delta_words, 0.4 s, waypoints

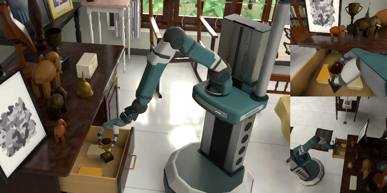R -172 996 1066, -21 76 -61, -95 0 33, 38, tips 15 19 124, 21 72 126, 4 72 125. Camera 1157, 1 56 83, 100 -1 0

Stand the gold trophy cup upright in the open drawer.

R down 20 away 1 tipaway 0 close 15t501516497i500490498m500495498
